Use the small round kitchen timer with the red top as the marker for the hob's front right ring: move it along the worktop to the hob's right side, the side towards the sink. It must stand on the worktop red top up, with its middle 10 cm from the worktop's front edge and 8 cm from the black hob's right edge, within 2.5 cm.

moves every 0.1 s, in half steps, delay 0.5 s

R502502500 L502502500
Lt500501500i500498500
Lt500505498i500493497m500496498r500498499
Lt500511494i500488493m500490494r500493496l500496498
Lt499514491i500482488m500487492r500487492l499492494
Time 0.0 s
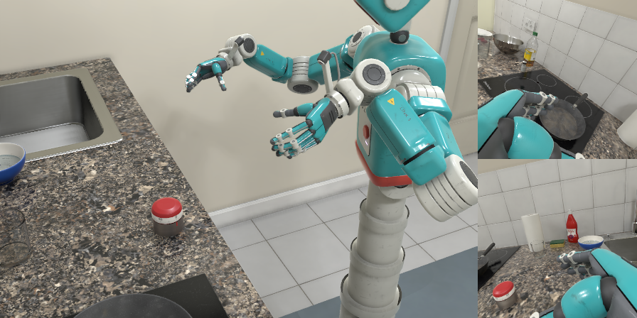C532 R480628531499541409401487495063t510492581i514569582m503570583r492570580l481569568e541644581 L513599430406533512509490599063t510508581i514430582m503430583r492430580l481431568e578621420

Lt500512490i500489491m500488492r500486491l498488490
Li500492493m500491493r500491494l498489489
Li500496496r500494495
Li500499498l500496495
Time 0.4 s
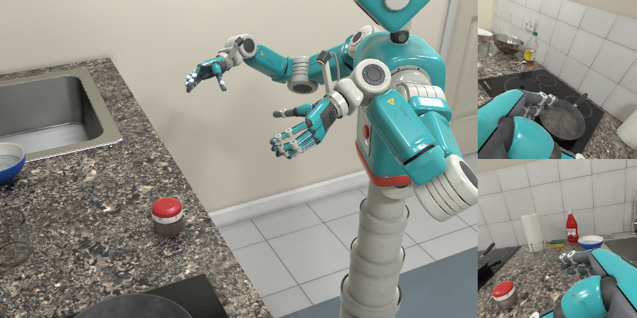C532 R480628531499541409401487495063t510492581i514569582m503570583r492570580l481569568e541644581 L513599430406533512509490599063t510511580i514427581m503428582r492429580l481431568e578621420

Ll500498497
L504512500
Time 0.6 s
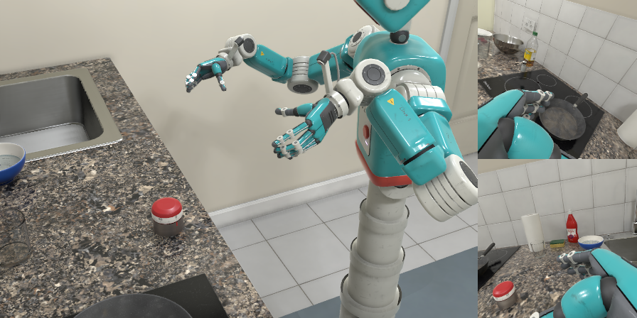C532 R480628531499541409401487495063t510492581i514569582m503570583r492570580l481569568e541644581 L513599430406533512509490599063t509520575i514417575m503419576r492420575l481426564e578621420

L506530500498500498500
L499552508498502496500
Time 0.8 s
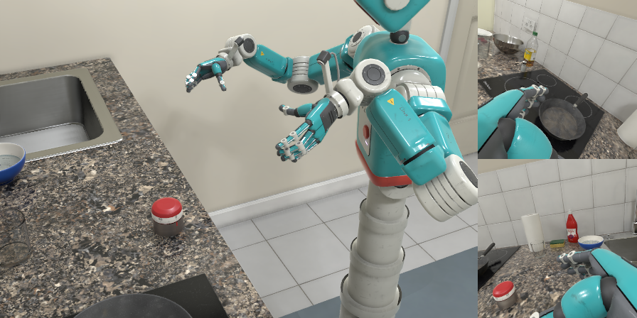C532 R480628531499541409401487495063t510492581i514569582m503570583r492570580l481569568e541644581 L513599430406533512509490599063t510524570i514413571m503414572r492414571l480420558e578621420

L487572521496504494500
L476574529497504492500
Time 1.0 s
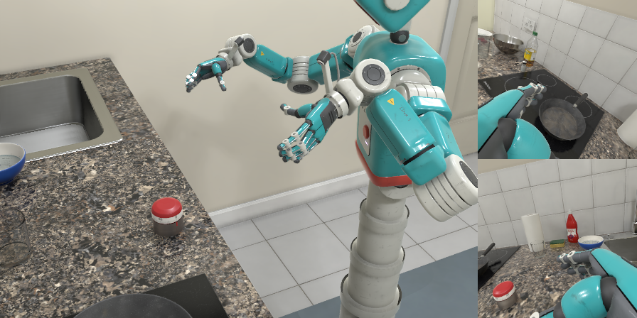C532 R480628531499541409401487495063t510492581i514569582m503570583r492570580l481569568e541644581 L513599430406533512509490599063t510524569i514413570m503413571r492412569l480418556e578621420

L472562534497504492500
L472554536497504492500
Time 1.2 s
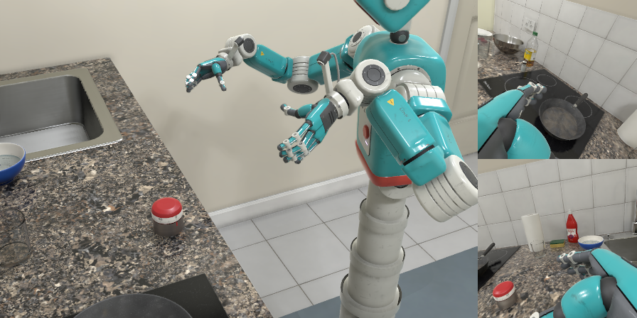C532 R480628531499541409401487495063t510492581i514569582m503570583r492570580l481569568e541644581 L513601430406533512509490599063t510524569i514413570m503412571r492412568l480418556e578624421

L474554536497504492500e476476496
L472556538495504492500e453532513
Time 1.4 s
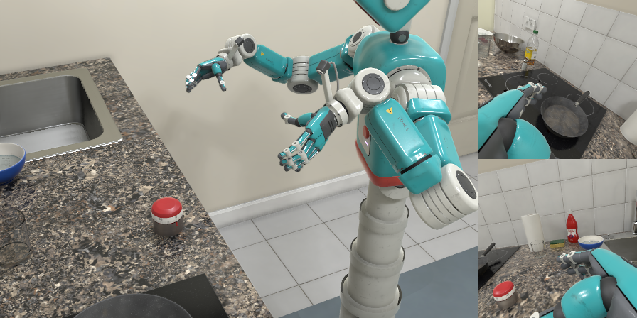C532 R480628530499541409401487495063t510492581i514569582m503570583r492570580l481569568e541644581 L512607432407535512510491599063t510524569i514413570m503412571r492412568l480418556e578629422

L463558548495506490500e432566530
L454562555493506488500e425572543
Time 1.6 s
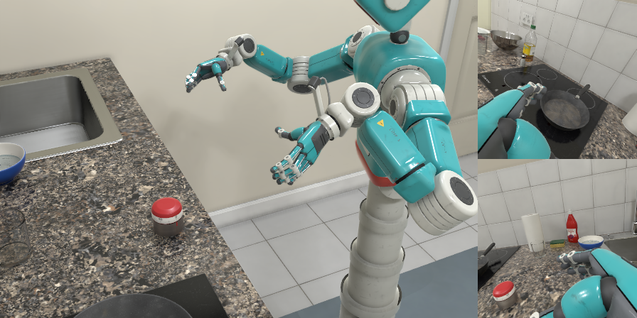C532 R480628530499541409401487495063t510492581i514569582m503570583r492570580l481569568e541644581 L509615435408538513511492599063t510525569i514413570m503412571r492412568l480418556e578628421

L448566561493506486500e429564552
R504500502 L444570563493508486500e436554556
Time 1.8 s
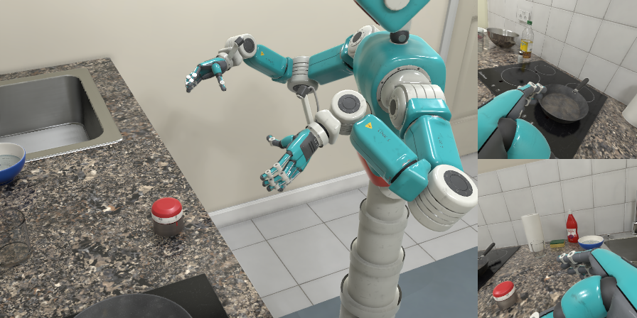C532 R480628531499541409401487495063t510492581i514569582m503570583r492570580l481569568e541644581 L506620439410541514512493599063t510525569i514413570m503412571r492412568l480418556e576624421

L440574560493508486500e444544557
L442572554495506488500e452534555
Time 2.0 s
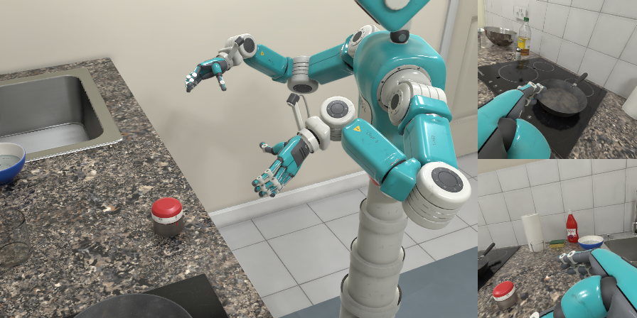C532 R480628530499541409401487495063t510492581i514569582m503570583r492570580l481569568e541644581 L503626443411543514513495599063t510525569i514413570m503412571r492412568l480418555e569631424

L447566547497504492500
L458558535496504494500
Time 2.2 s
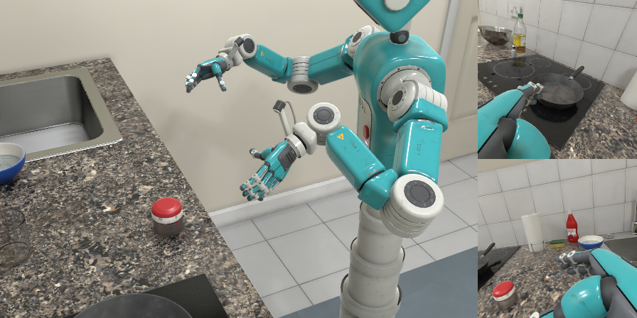C532 R480628530499541409401487495063t510492581i514569582m503570583r492570580l481569568e541644581 L497632449413548515515496599063t510525569i514413570m503412571r492412568l480418555e562638429

L468546524496502496500
L481528513
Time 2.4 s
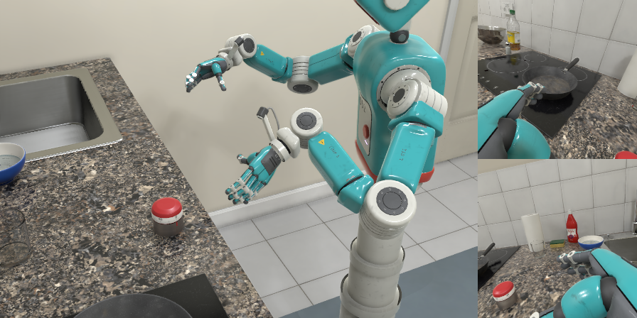C532 R480628531499541409401487495063t510492581i514569582m503570583r492570580l481569568e541644581 L491640455416553516518498598063t510525569i514413570m503412571r492412568l480418555e556643435

hold
hold
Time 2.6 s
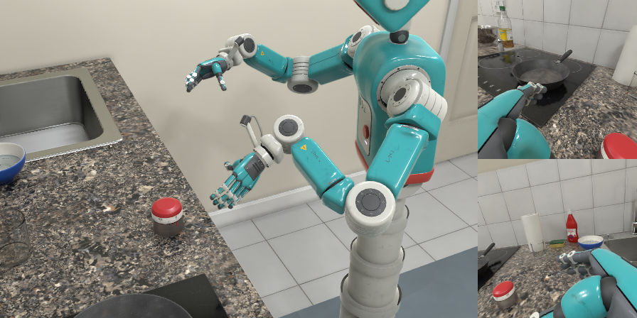C532 R480628531499541409401487495063t510492581i514569582m503570583r492570580l481569568e541644581 L485647461419556517520499598063t510525569i514413570m503412571r492412568l480418555e552646440

hold
L502502500
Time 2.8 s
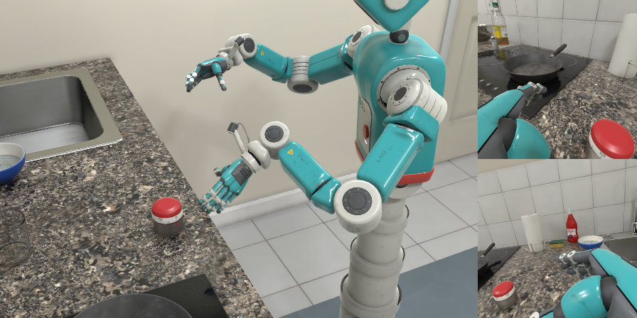C532 R480628531499541409401487495063t510492581i514569582m503570583r492570580l481569568e541644581 L480653464420558517521500598063t510525569i514413570m503412571r492412568l480418555e550647444

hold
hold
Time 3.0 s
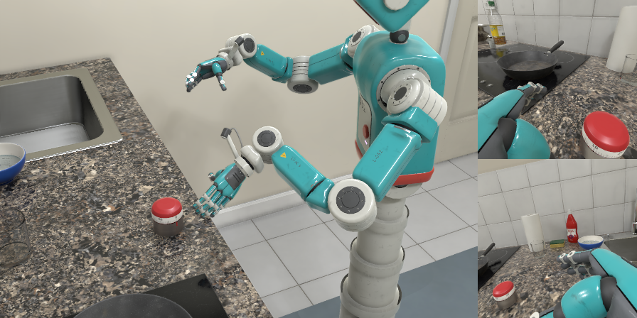C532 R480628531499541409401487495063t510492581i514569582m503570583r492570580l481569568e541644581 L478655465421559516521501598063t510525569i514413570m503412571r492412568l480418555e549648445

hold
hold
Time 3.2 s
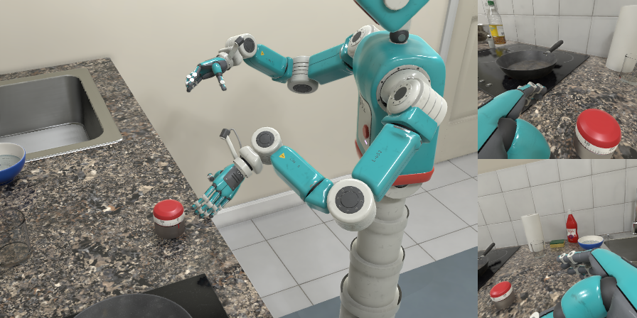C532 R480628531499541409401487495063t510492581i514569582m503570583r492570580l481569568e541644581 L478655465421559516521501598063t510525569i514413570m503412571r492412568l480418555e549648445

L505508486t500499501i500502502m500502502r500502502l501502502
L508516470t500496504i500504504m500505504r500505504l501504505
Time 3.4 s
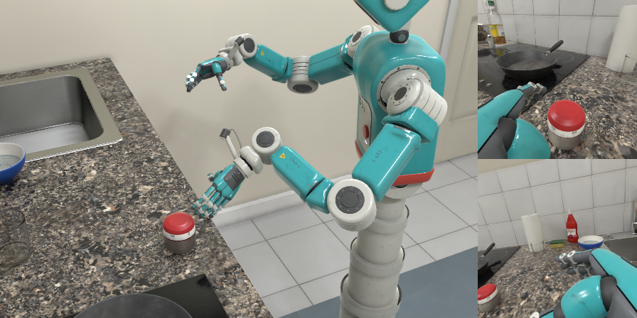C532 R480628531499541409401487495063t510492581i514569582m503570583r492570580l481569568e541644581 L478655465421559516521501598063t510525569i514413570m503412571r492412568l480418555e549648445

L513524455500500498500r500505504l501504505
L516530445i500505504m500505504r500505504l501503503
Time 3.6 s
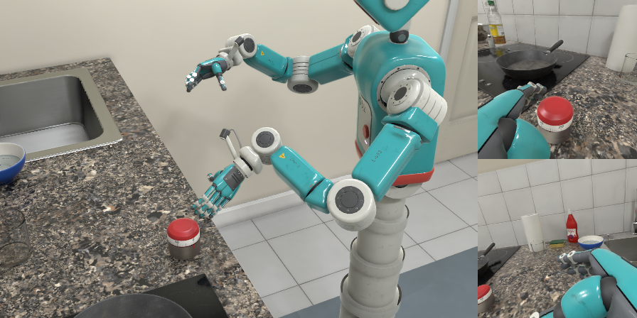C532 R480628531499541409401487495063t510492581i514569582m503570583r492570580l481569568e541644581 L478655465421559516521501598063t510525569i514413570m503412571r492412568l480418555e549648445

L506536444t500498502i500505503m500504503r500505503
L491544453500500498500e513494485
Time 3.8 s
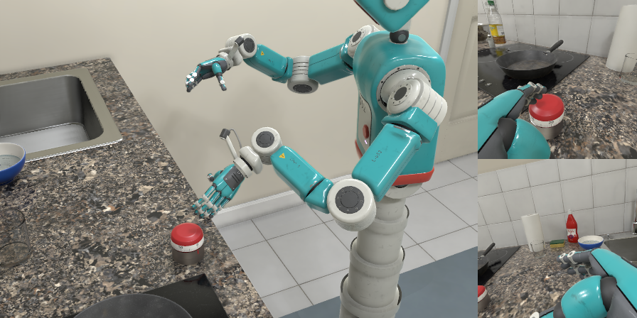C532 R480628531499541409401487495063t510492581i514569582m503570583r492570580l481569568e541644581 L478655465421559516521501598063t510525569i514413570m503413571r492412568l480418555e550648445

L476546470t500498502
L467544488t500498502
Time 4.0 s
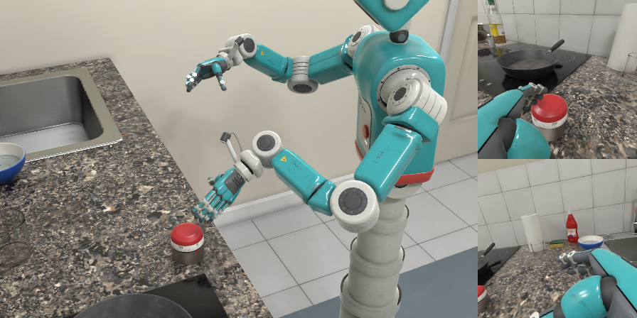C532 R480628531499541409401487495063t510492581i514569582m503570583r492570580l481569568e541644581 L479657461421559517521500598063t510522572i514416573m503416573r492415571l481421559e553648442

L472532498t500492504i500505503m500503501
L482520501t500501500i500500501m500500501
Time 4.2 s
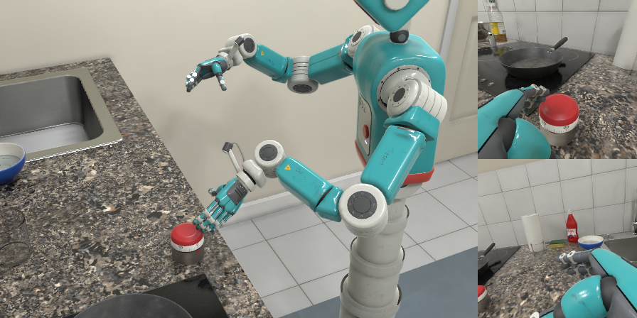C532 R480628531499541409401487495063t510492581i514569582m503570583r492570580l481569568e541644581 L480660455421559517521500598063t510521573i514418575m503418575r492418573l481423561e556648439

L490512501t500494502i500502501m500502500r500505503l500504503
L494508504t500502499i499499499m500499500r500500501l499500500
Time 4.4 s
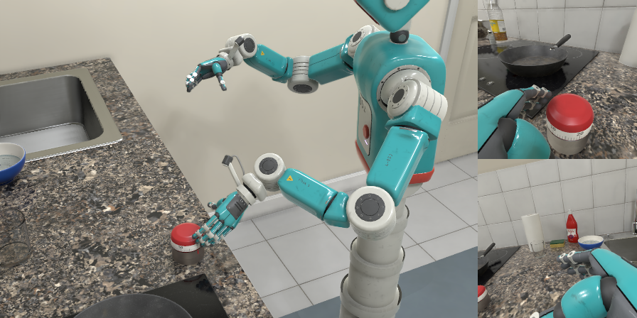C532 R480628531499541409401487495063t510492581i514569582m503570583r492570580l481569568e541644581 L479665451422560517521500598063t510520574i514421576m503420577r492420574l482423561e556647439

Lr500499500l500499499
hold
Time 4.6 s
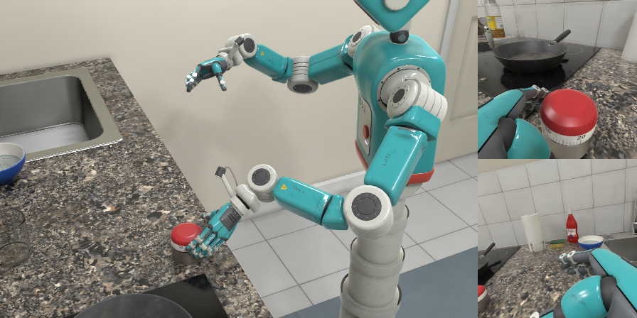C532 R480628531499541409401487495063t510492581i514569582m503570583r492570580l481569568e541644581 L474670450422560517521500598063t510517577i514422577m503421577r492421575l482423561e554648441

Lr500499499
hold
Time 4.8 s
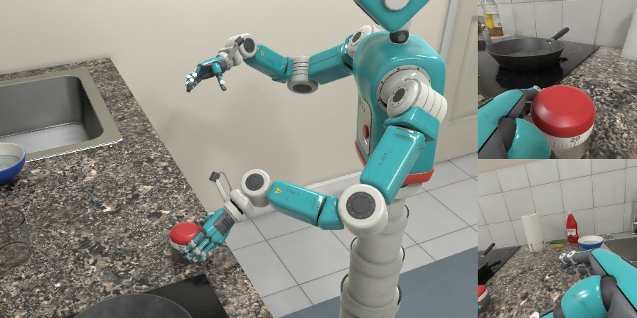C532 R480628531499541409401487495063t510492581i514569582m503570583r492570580l481569568e541644581 L473671450422560517521500598063t510516577i514422577m503421578r492421575l482423561e553649442

hold
hold
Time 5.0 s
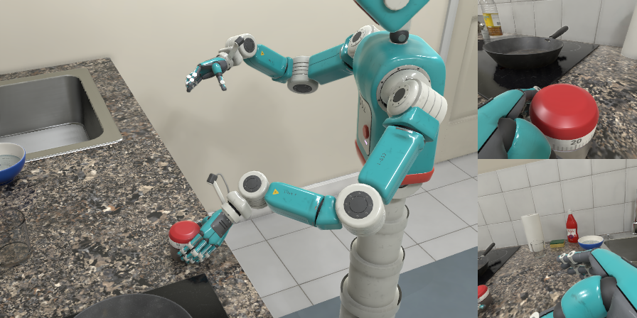C532 R480628531499541409401487495063t510492581i514569582m503570583r492570580l481569568e541644581 L472671450422560517521500598063t510515577i514422577m503422578r492422576l481425563e552649443

hold
L502502500
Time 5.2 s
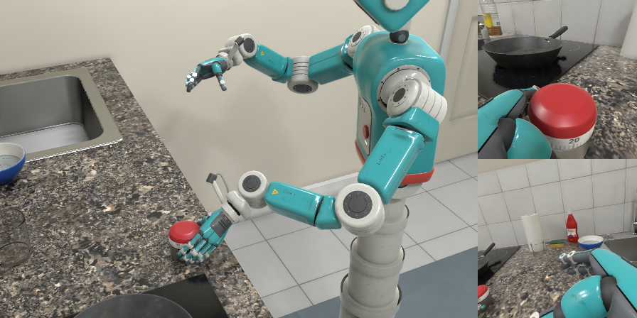C532 R480628531499541409401487495063t510492581i514569582m503570583r492570580l481569568e541644581 L472671450422560517521500598063t510517577i514421576m503421578r492421575l482423561e552649443

hold
L504502500
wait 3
Lt500491504i500510506m500513505r500512505l500510507
Lt500488505i500511506
Lm500512504r500511504l500510507
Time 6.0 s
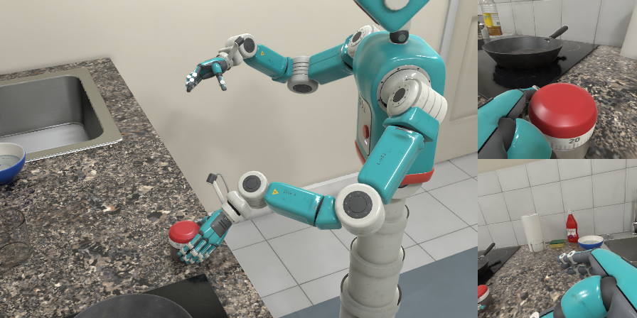C532 R480628531499541409401487495063t510492581i514569582m503570583r492570580l481569568e541644581 L473671450422560517521500598063t510517577i514421576m503421578r492421575l482423561e553649443

Li500497498m500509501r500509501l500508504
Lt500497501l500506503
Lt500497501m500505500r500506500l500505502
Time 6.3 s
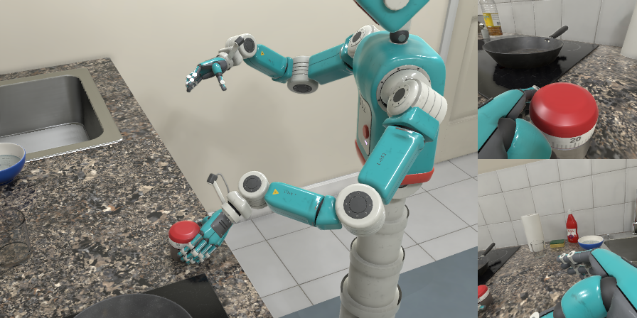C532 R480628531499541409401487495063t510492581i514569582m503570583r492570580l481569568e541644581 L473671450422560517521500598063t510517577i514421577m503421578r492421575l482424561e553649443

Lt500498500i500505502m500501500r500500501l500499500
Lt501483501i500514504m500505500
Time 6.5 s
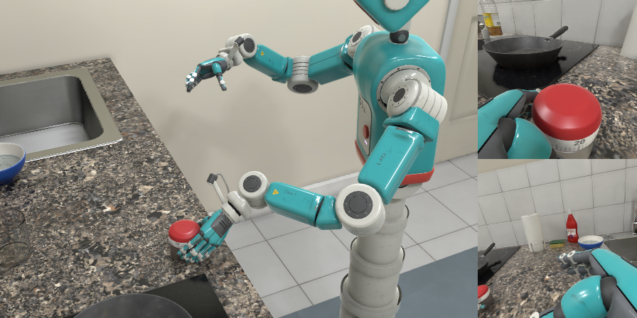C532 R480628531499541409401487495063t510492581i514569582m503570583r492570580l481569568e541644581 L473671450422560517521500598063t510508580i514429581m503432582r492431579l481432567e553649443

Lt501468499i500520505m500509500r500499500
Lt502467497i500518502m500512499
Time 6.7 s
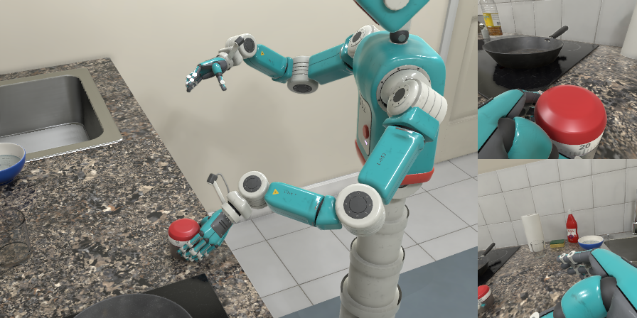C532 R480628531499541409401487495063t510492581i514569582m503570583r492570580l481569568e541644581 L473671450422560517521500598063t510505581i514428581m503436583r492436580l481437570e553649443

Lt502465496i500521501m500520497r500506500l501503501
Lt502464495m500521497r500510500l501507502
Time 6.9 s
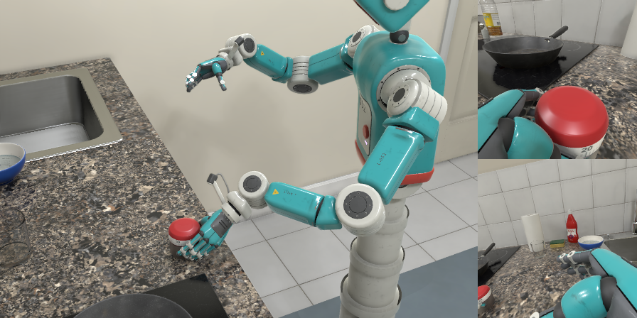C532 R480628531499541409401487495063t510492581i514569582m503570583r492570580l481569568e541644581 L473671450422560517521500598063t510506582i514425579m503437583r492439580l481439571e553649443

L502496500r500507500
L500484500t501462495m501518498
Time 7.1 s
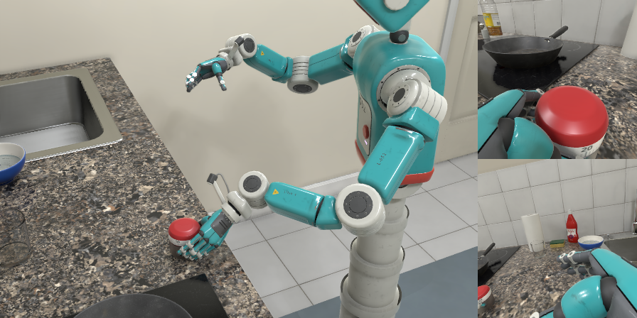C532 R480628531499541409401487495063t510492581i514569582m503570583r492570580l481569568e541644581 L473671450422560517521500598058t510502582i514434582m503435582r492437581l481437570e553649443

L498474498r501505500
L494472498
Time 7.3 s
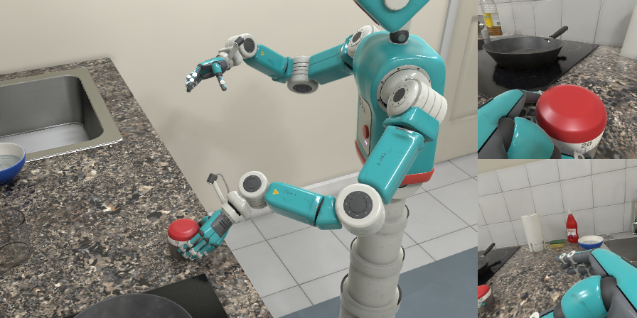C532 R480628531499541409401487495063t510492581i514569582m503570583r492570580l481569568e541644581 L473671450422560517521500598056t510501582i514434583m502435583r492437580l481437570e553649443

L494476498
hold
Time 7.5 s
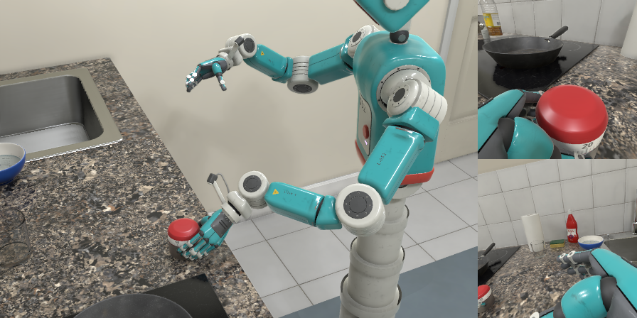C532 R480628531499541409401487495063t510492581i514569582m503570583r492570580l481569568e541644581 L473671451422560517521500598056t511502582i514436583m502437583r491440580l482441572e553649443

hold
hold
